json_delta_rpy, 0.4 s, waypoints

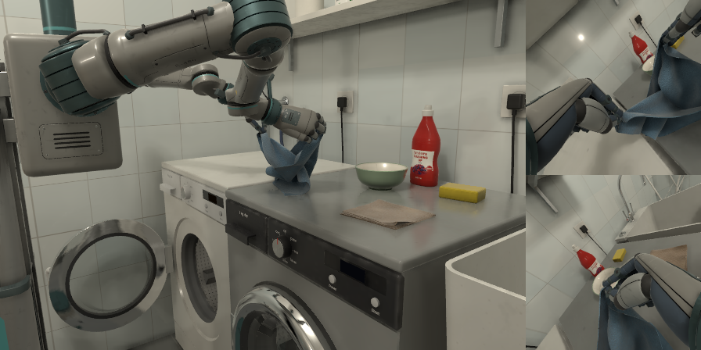R 621 -75 1023, 81 43 -39, 41 -90 -14, 0, tips 19 46 120, 30 55 121, 6 50 122, -8 29 64, -17 31 56. L 565 129 1011, 33 -6 -94, -93 17 -33, 0, tips 17 -44 122, 24 -48 119, 6 -50 124, -8 -28 64, -17 -31 57. Camera 30 -896 1107, 45 87 -20, 89 -46 -2

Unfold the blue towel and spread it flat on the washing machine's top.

{"right": {"position": {"x": -4.6, "y": 3.3, "z": 49.0}, "rotation": {"roll": 16.5, "pitch": 3.3, "yaw": -5.0}, "thumb": {"thumb_x": 0.5, "thumb_y": 24.3, "thumb_z": -14.0}, "index": {"index_x": -9.5, "index_y": -16.6, "index_z": -6.8}, "middle": {"middle_x": -1.9, "middle_y": -12.8, "middle_z": -7.7}, "ring": {"ring_x": -0.3, "ring_y": 0.4, "ring_z": -1.3}, "little": {"little_x": 0.1, "little_y": 0.0, "little_z": 0.7}}, "left": {"position": {"x": 18.0, "y": 57.6, "z": 53.5}, "rotation": {"roll": -2.1, "pitch": -6.8, "yaw": 6.7}, "thumb": {"thumb_x": 2.5, "thumb_y": -30.7, "thumb_z": -18.1}, "index": {"index_x": -5.7, "index_y": 11.8, "index_z": -5.8}, "middle": {"middle_x": -2.5, "middle_y": 18.0, "middle_z": -11.0}, "ring": {"ring_x": -0.2, "ring_y": -0.1, "ring_z": -1.4}, "little": {"little_x": 0.4, "little_y": 0.0, "little_z": 0.7}}}
